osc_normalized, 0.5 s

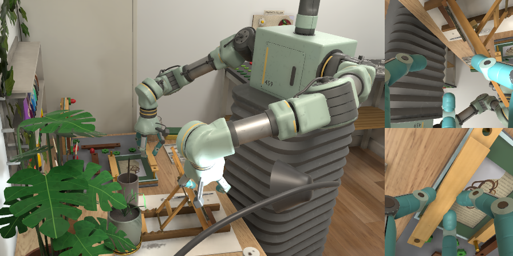R 423 -289 76, 1 -1 -100, 96 -29 1, 25, tips 0 -26 147, 16 10 145, -14 10 145. L 507 156 235, -49 -45 -75, 87 -35 -36, 61, tips 0 39 147, 33 -19 146, -33 -19 146. Base. Camera 1058 807 763, -55 -72 -42, -81 58 6

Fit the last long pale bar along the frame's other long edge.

[0.000, 0.013, -0.003, 0.005, -0.002, -0.013, 0.87, 0.000, 0.000, 0.000, -0.030, 0.011, -0.007, 0.024, 0.012, -0.002, -0.001, 0.000, 0.001, 0.000, 0.000, 0.000, 0.14, 0.000, 0.000, 0.000, 0.000, 0.000, 0.000, 0.000, 0.000, 0.000, 0.000, 0.000, 0.000]
